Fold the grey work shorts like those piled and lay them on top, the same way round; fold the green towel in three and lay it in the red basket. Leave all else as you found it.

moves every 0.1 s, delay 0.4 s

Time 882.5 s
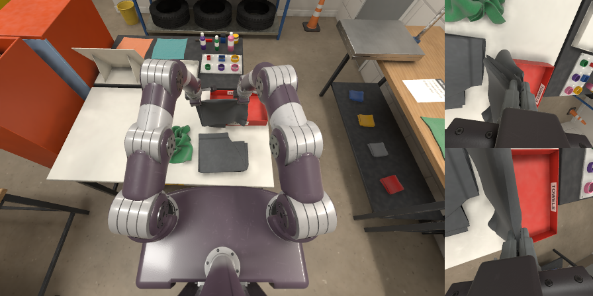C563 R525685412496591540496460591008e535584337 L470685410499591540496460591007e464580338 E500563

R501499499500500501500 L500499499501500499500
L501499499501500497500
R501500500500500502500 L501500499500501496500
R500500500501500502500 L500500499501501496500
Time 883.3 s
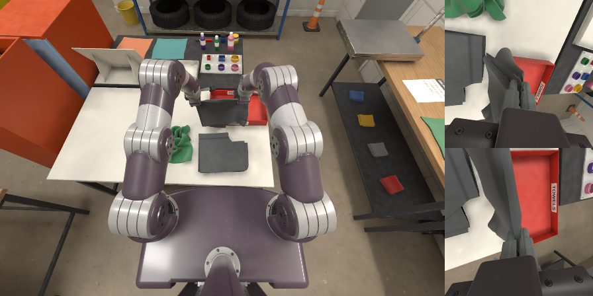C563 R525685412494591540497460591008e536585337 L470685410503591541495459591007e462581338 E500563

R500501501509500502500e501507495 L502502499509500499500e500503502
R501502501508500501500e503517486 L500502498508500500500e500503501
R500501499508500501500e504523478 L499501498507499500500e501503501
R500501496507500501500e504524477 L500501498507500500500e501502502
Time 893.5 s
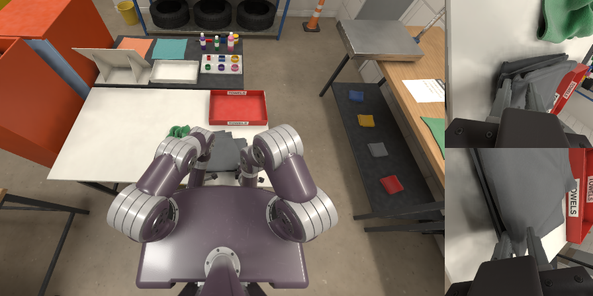C563 R527742341491571570500430571027e528632308 L471742338505571570494430572026e483640327 E500563

R500481493494499501500 L500481492493501498500e495480515
R500475498492499501504 L500475497492501498504
R500468503491499500500 L499468503491501498500
R500462507490499500504 L499462506490502498504
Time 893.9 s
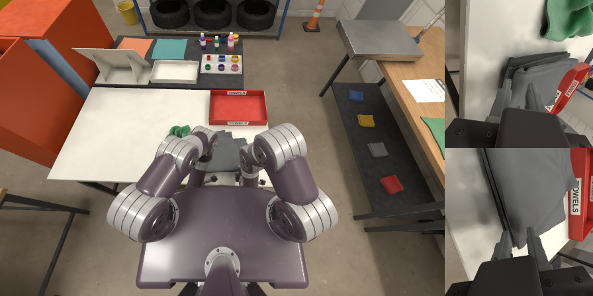C563 R527738336491574566499433575027e527626309 L471738333506574566493434575029e484636328 E500563

R500461509491499500500 L499461508491502499500
R500465510493500500500 L499465509493501499500
R500478506496500500500 L499478506496500499500
R500492502
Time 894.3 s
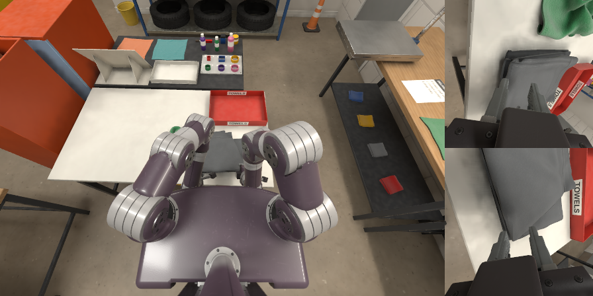C563 R527728335489582557499443582038e529609313 L471728333509582557493444582038e478619336 E500563

L500498500
hold
hold
R500499499 B503504500
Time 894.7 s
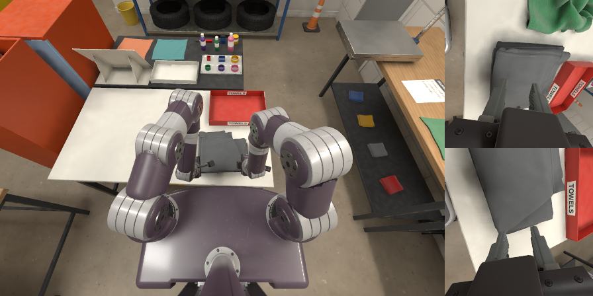C563 R527716339489586549499450587038e532597315 L471716336511586549493452587038e473604339 E500563

B508511500
B514520500
B519528501
B524535501
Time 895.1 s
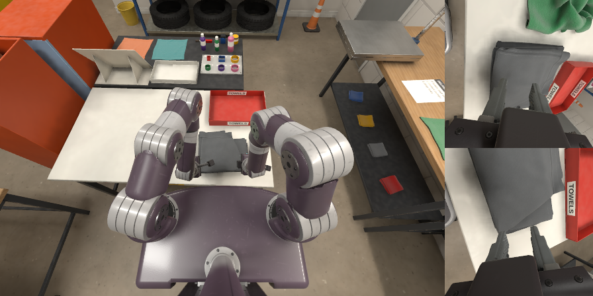C563 R527716339489586549499450587038e531597315 L471716336511586549493451587038e473604339 E500563

B529542501
B533547501
L500500500 B535551501
B537554500
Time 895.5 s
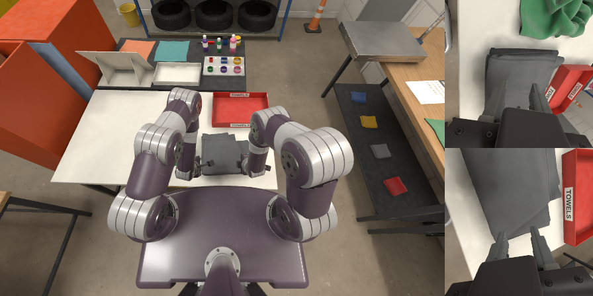C563 R526716340488586549499450587038e528597317 L470716337511586549493451587038e469604341 E500563

B539556500
B540557501
B540557502
B539555501
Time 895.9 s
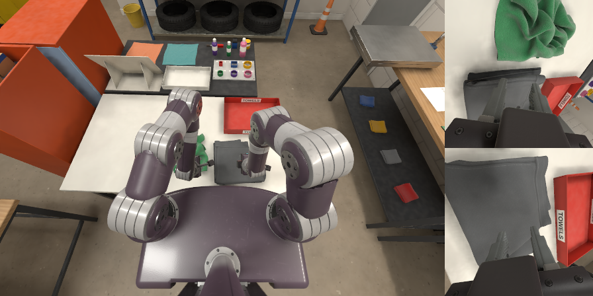C563 R526716339489586549499450587038e528597317 L471716336511586549493451587038e470604341 E500563

B536552501
B533548501
R501499497500500501500 B529542501
B525536500
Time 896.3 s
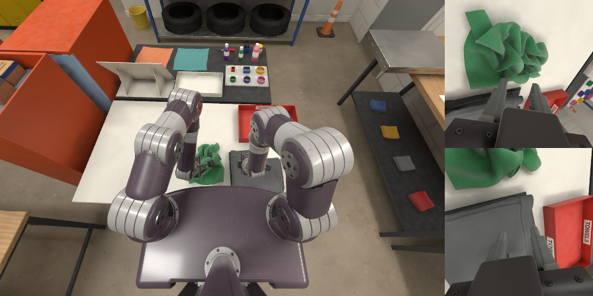C563 R527716339489586549499450587038e529597316 L471716336511586549493451587038e471604341 E500563

B520530500
R503499499 B515522500
B510513501
B504506501
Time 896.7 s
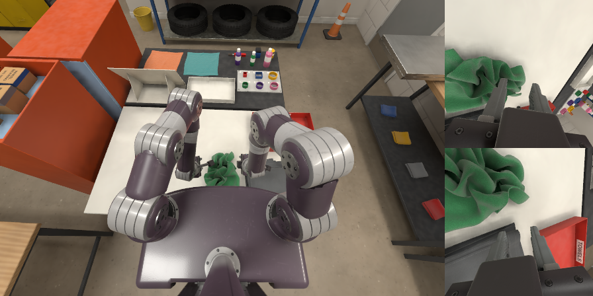C563 R527716338488586549499451587038e531597315 L472716336511586549493452587038e473604339 E500563

hold
hold
hold
hold
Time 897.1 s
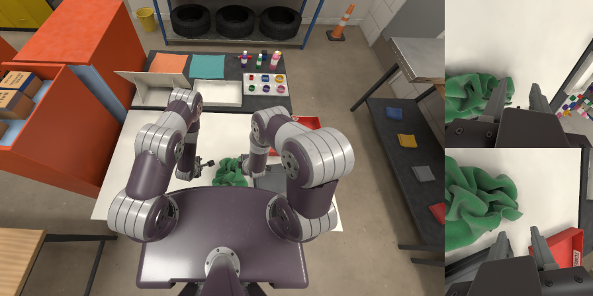C563 R528716338488586549499451587038e534597314 L472716335511586549493452587038e475604338 E500563

hold
hold
hold
hold
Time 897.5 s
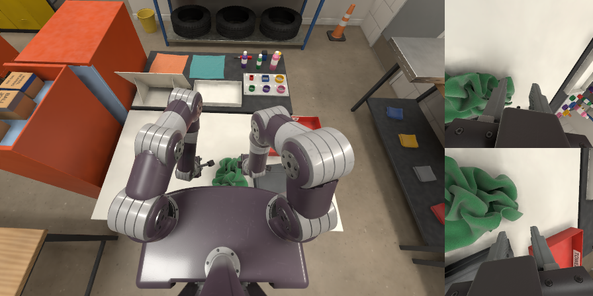C563 R526716339488586549499450587038e532597315 L471716336511586549493451587038e473604339 E500563

R501500499499502502500 L501500499500504501500
R500501501498503503500 L501501500499507503500
R500502502497504503500 L501502501499509504500
R500502503497505503500 L501502502499510505500
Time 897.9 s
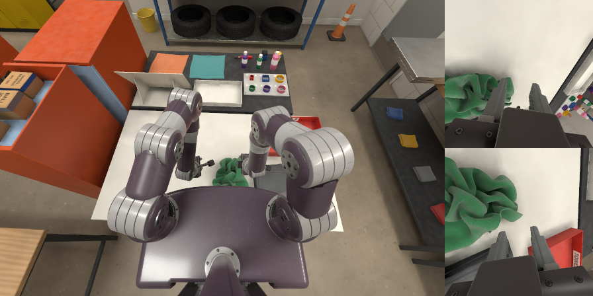C563 R527716339488586549499451587038e532597314 L471716336511586549493451587038e473604338 E500563

R500501503497507502500 L502502501499510506500
R500501502497507502500 L502502500499511506503
R500502501496507503500 L502502500499512506500
R500503502496507503500 L502502501499512506500
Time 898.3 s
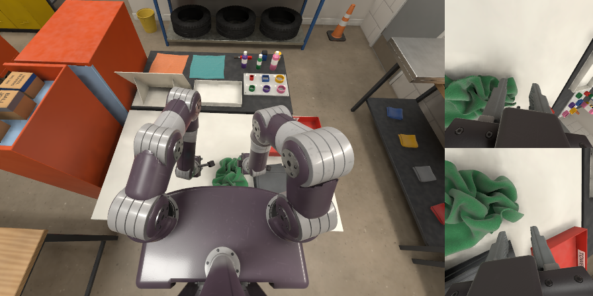C563 R527717340487588547505454588038e533597316 L472717337512587547504452588038e472604339 E500563

R500503503496508503500 L502502502499513507500
R500503503496509503500 L502502502499514507500
R500503504496509503500 L503503502498514507500
R500503503496509503500 L503503501498515507500
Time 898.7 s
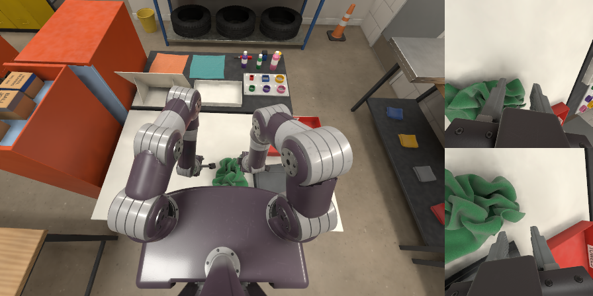C563 R527718341488589543516459590038e533597317 L472718337512589544523455586041e473603339 E500563

R501503502496509503500 L502503501498516507500
R501503503496510503500 L502503502499516507503
R500503504496511503500 L503503502499517507500
R500504504495511503500 L503503502498517507500
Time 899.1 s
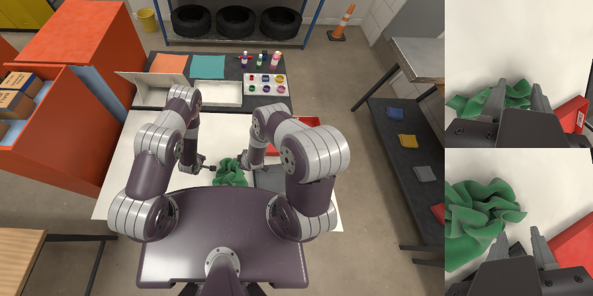C563 R527720343490591539530465589038e533598318 L474720339511591539545460580041e474601339 E500563

R500503504495510502500 L503503502498517507500
R500503504495510502500 L503504501498518507500
R500504503496511503500 L503504501498518507500
R500504504496512503500 L503503502498518507500
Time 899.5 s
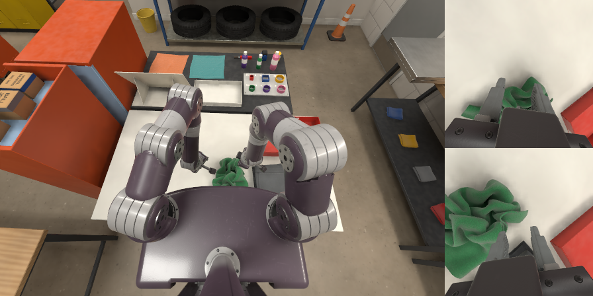C563 R527722344491593535545472585038e533598320 L475721340510593534567468567044e474600339 E500563

R500504504495511502500 L502503502498519507503
R500503504495511502500 L502504502498519506500
R501504503496511502500 L503504502497518506500
R500503504496512502500 L503503502497519506500
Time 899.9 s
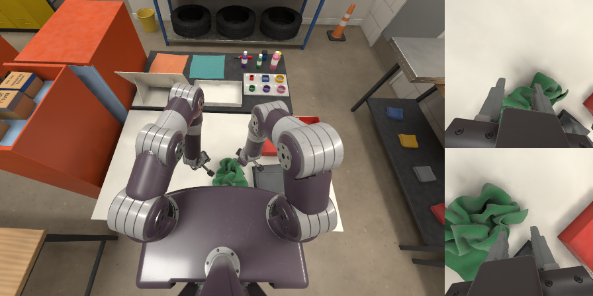C563 R527724346493595530559480578038e533600321 L476723341509595529586478547044e476600339 E500563

R500504503495512502500 L503503502498519505500
R500503504496511502500 L503503502498519505500
R501504504496511501500 L503504502498519505503
R500503505496512501500 L503504502497518504500
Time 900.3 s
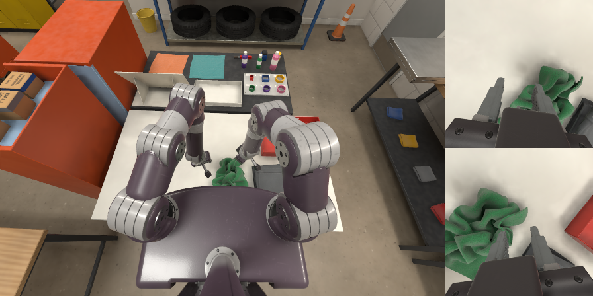C563 R527726348495597524572487568038e533601323 L477725342507597523597488521047e476600339 E500563

R500504503496511501500 L502503502497518504500
R500503504496511501500 L502503502498518504500
R500504503496511501500e499504511 L503503502498518504500
R500503504496511501500e497502516 L503503502497518503500
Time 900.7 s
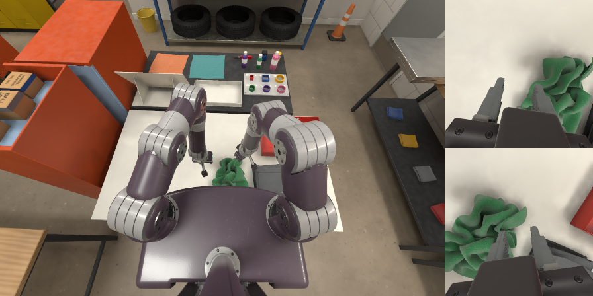C563 R527728351496598518583493555038e533603325 L479727343506598518600495493050e477601339 E500563

R501503503496510500500e498502517 L502503502497517503500
R501503503497510500500e498502517 L502503502498516503503
R500503503497510500500e496502519 L503503501498516503500e502502499
R500503503497509500500e496502519 L502503501498515502500e501502498
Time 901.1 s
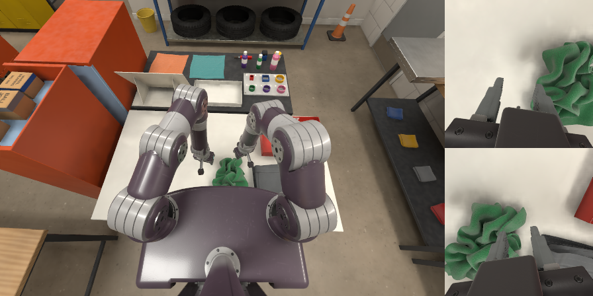C563 R527730353497599513591497541038e532605330 L480729345504599512594500467050e478602339 E500563

R500503503497509500500e498503516 L502503501497514502500
R499502503497509500500e497503515 L502502501497514502500e500502499
R498502503498508500500 L502502501498514501500
R500502503498508500500 L501502501498513501500
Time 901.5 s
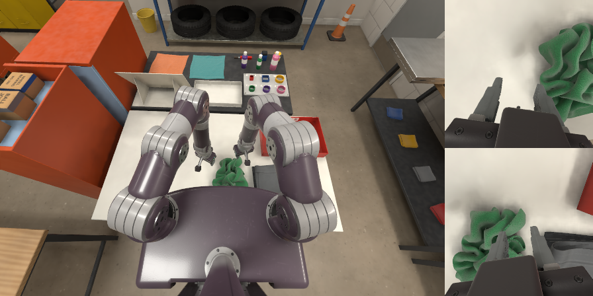C563 R528732354498600508596499527038e531606337 L481732345503600508583502445053e478604338 E500563

R501501503498507499500 L501502501498512501500
R501501502498507499500 L502501501498511501500
R500501502499506499500 L502501501499510501500
R499501503499505499500 L500501500499508501500
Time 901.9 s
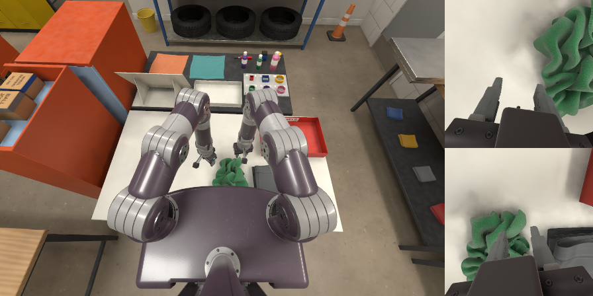C563 R527734355499600503599501514038e531608341 L482733346502600503570501428053e479606338 E500563

L500501499499505501500
R500499499500501500500
L500499499
R500499499
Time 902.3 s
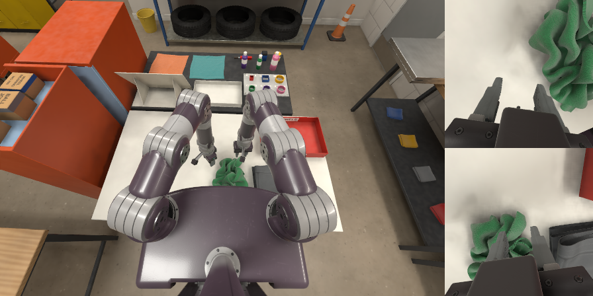C563 R528735357500600501600500504038e531609341 L482734347500600500557500418053e479607338 E500563

R500500500500501500500
R502503502500504500500
R503507504500508500504
R504509505500511500500
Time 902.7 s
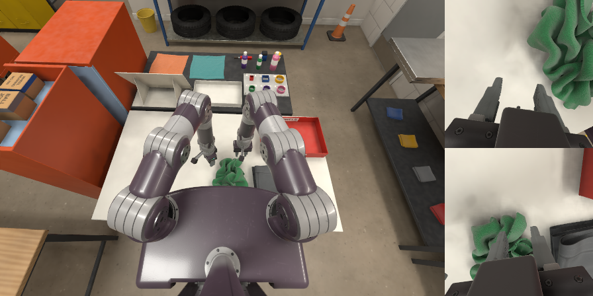C563 R528735357500600500600500503038e531609341 L482735347500600500555500416053e479607338 E500563

R505510506500512500500
R505512505501512500500
R504513504501512500503
R503513503501511500500
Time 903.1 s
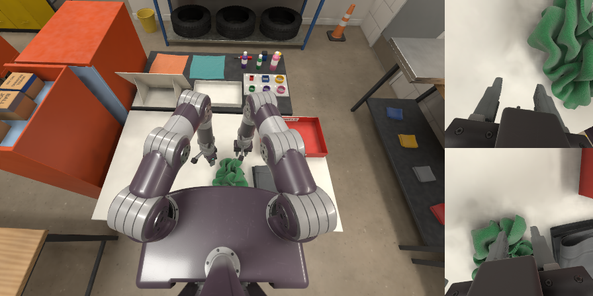C563 R529737358500600500600500494042e532612341 L482735347500600500555500416053e479607338 E500563

R502512501500510500500
R501512499500508500500
R500512498501507500500
R499511495501505500500
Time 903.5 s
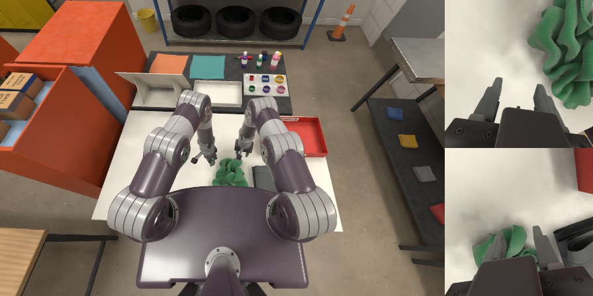C563 R531743361500600500597500476045e534619341 L482735347500600500555500416053e479607338 E500563

R498510493500504500500
R497509493500504500500
R497509492500503500500
R498507492
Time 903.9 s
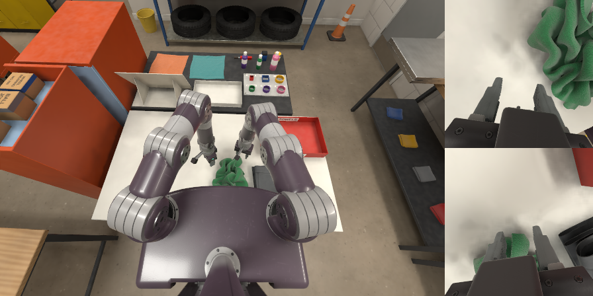C563 R531749360500600500594500465045e534625340 L482735347500600500555500416053e479607338 E500563

R498505493
hold
R499500498
hold
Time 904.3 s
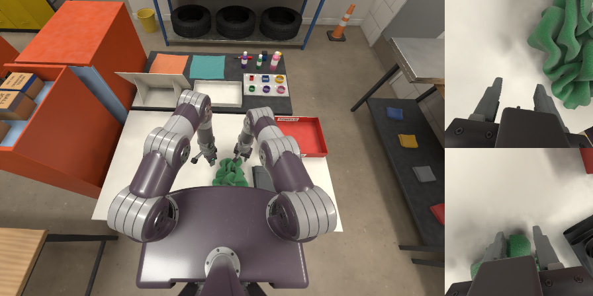C563 R530753358500600500592499461045e533628339 L482735347500600500555500417053e479607338 E500563

hold
R500499499500501500500
R500499499500501500489
R499499499
R497499500501500500482
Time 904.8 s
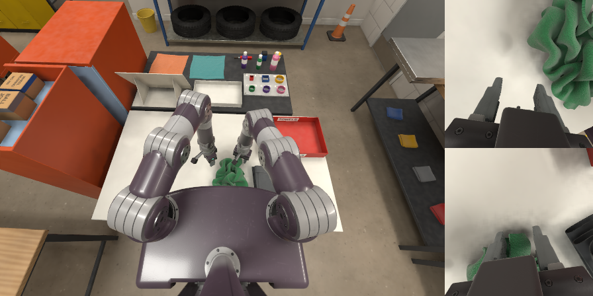C563 R529754356500600500592500461045e532629339 L482735347500600500555500416053e479607338 E500563

R496499501
R496499501500500500490
R496499500
R496499500500500500494
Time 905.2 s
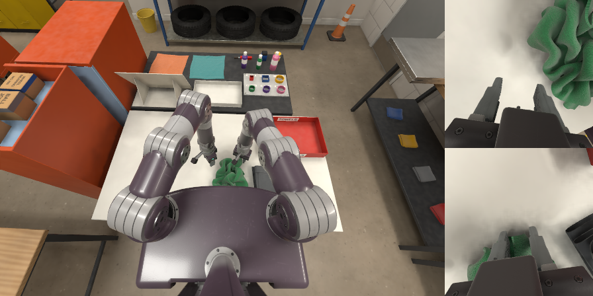C563 R529754357500600500592500460023e532629339 L482735347500600500555500417053e479607338 E500563

R497499500500500500494
R497499500
hold
hold
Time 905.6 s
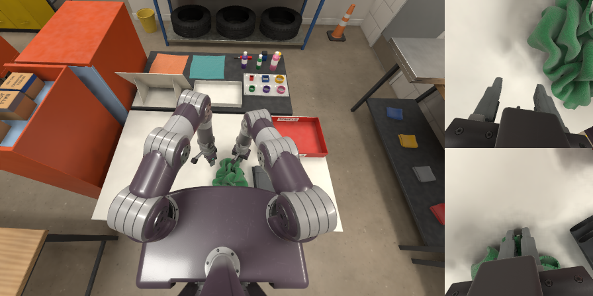C563 R527754357500600500592500460007e531629338 L482735347500600500555500417053e479607338 E500563

hold
R501497500500497500500
R501495500500494501500
R501494500500492501500
R501494499500491500500
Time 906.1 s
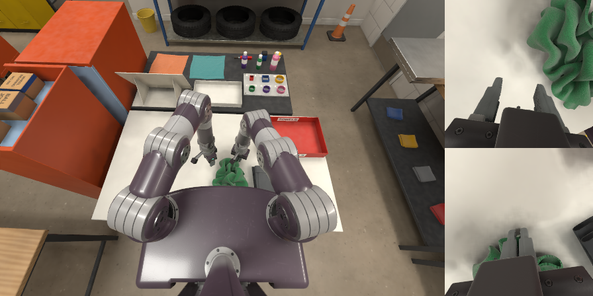C563 R527754357500600500592500460007e530629338 L482735347500600500555500417053e479607338 E500563

R501493500500490499500
R501492500500489500500
R501493499500488500500
R501493500500487500500
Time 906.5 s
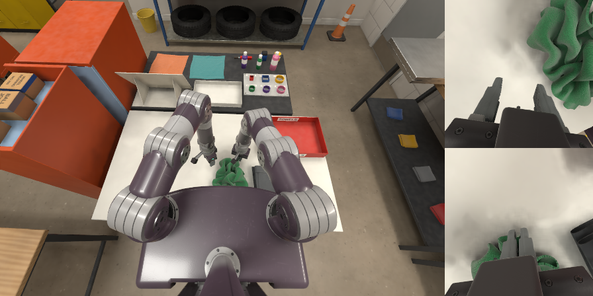C563 R527752358499600500595501468007e531627339 L482735347500600500555500417053e479607338 E500563

R501492501500486500500
R502491500500485500500
R502492500500485500500
R502492501500484500500
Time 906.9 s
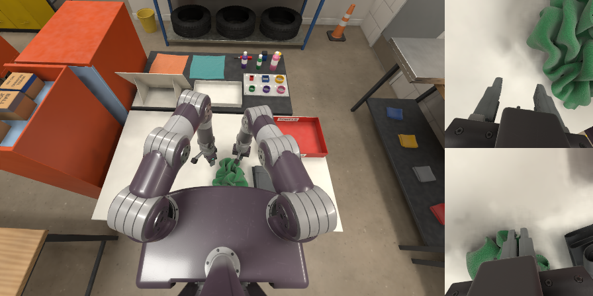C563 R528750358500600500599500485007e531624340 L482735347500600500555500417053e479607338 E500563

R502492501500483499500
R502492501500483499500
R502493501500482500500
R502493501500482500500
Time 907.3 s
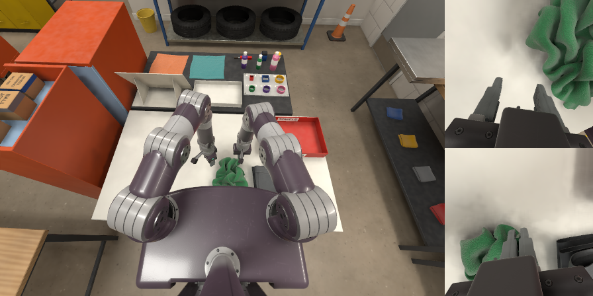C563 R528747359499600500600501507007e532621340 L482735347500600500555500417053e479607338 E500563

R503493501500481500500
R503493501500481500500
R502494501500481500500
R502494501500480500500
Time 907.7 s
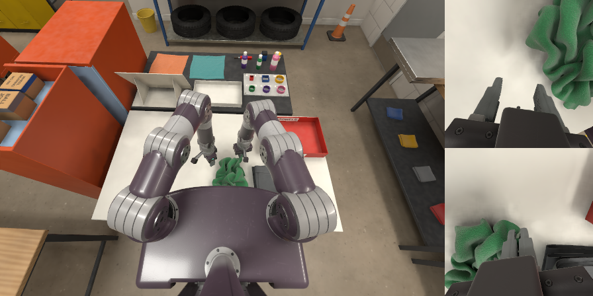C563 R529744360500600500594500533007e533618341 L482735347500600500555500417053e479607338 E500563

R502494501500480500500
R503494501501480500500
R503494501501480500500
R503494501500481499500
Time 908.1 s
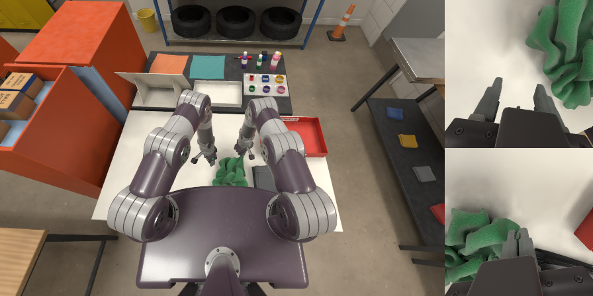C563 R530741360500600499581501558007e534616341 L482735347500600500555500417053e479607338 E500563

R502495501500481499500
R502495502500481500500
R503495501500482500500
R503496501500483500500
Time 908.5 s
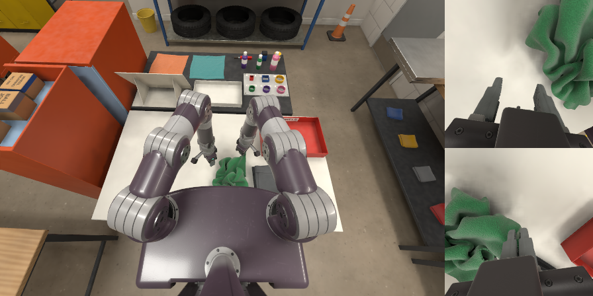C563 R531739361499600500560500580007e535614341 L482735347500600500555500416053e479607338 E500563

R502497501500483500500
R502496501500484500500
R502496501500485500500
R502497500500486500500
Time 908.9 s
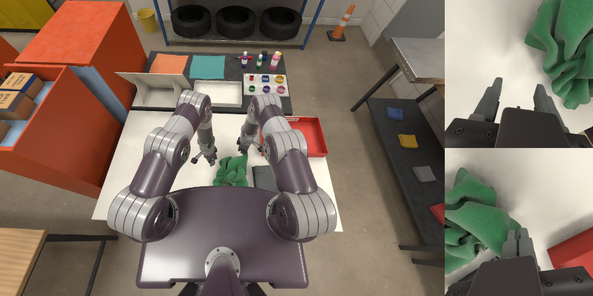C563 R533737362500600500536500593007e536613342 L482735347500600500555500417053e479607338 E500563

R501498500500487499500
R501498500501489499500
R501498500501494500500
hold
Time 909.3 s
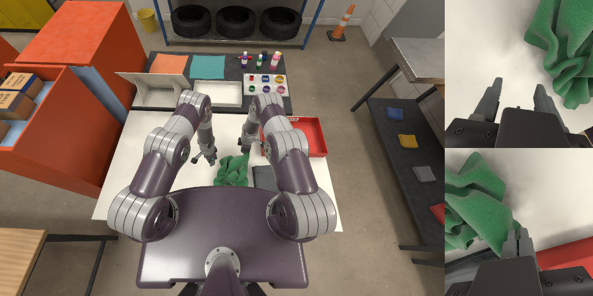C563 R534736363500600499513501599007e537612342 L482735347500600500555500417053e479607338 E500563

hold
hold
hold
L505502501500501500500
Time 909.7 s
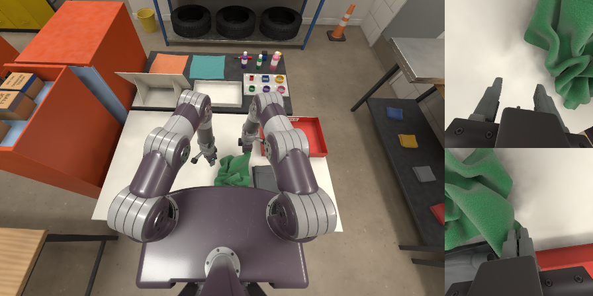C563 R534736363500600500501500600007e537611342 L482735347500600500555500416053e479607338 E500563

L510505504500502500497
L514507506499503500500
L515508507499504500500
L516509507499504500500
L516510507500504500497
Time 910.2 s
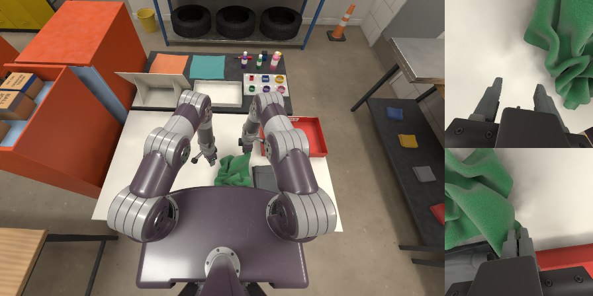C563 R534736363500600500501500600007e537611342 L484735348500600500554500416053e481608338 E500563

L515512507500504500500
L514513507500503500500
L512513506500503500500
L510513505499503500500
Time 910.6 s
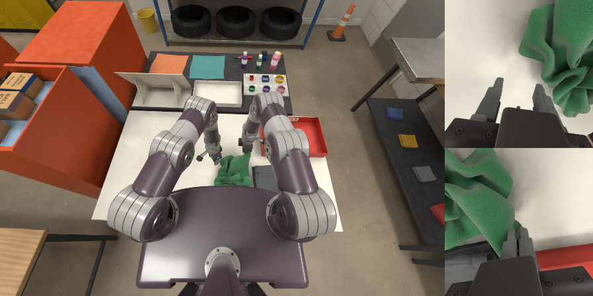C563 R534736363500600500501500600007e537611342 L490739351499600498550499413047e485614337 E500563

L508514504
L507514503500502500497
L506514502
L505513502500501500500
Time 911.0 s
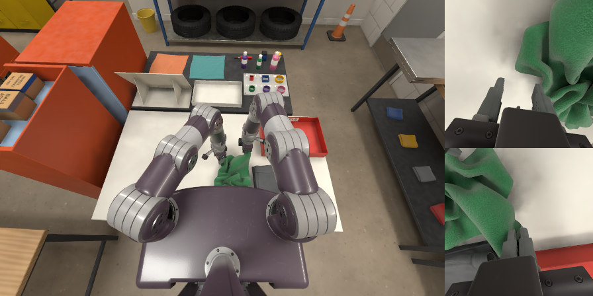C563 R534736363500600500501500600007e537611342 L496746354498600497545498411047e487622335 E500563

L503513501500501500500
L502512500e500516498
L501510500500501500500
L501508500
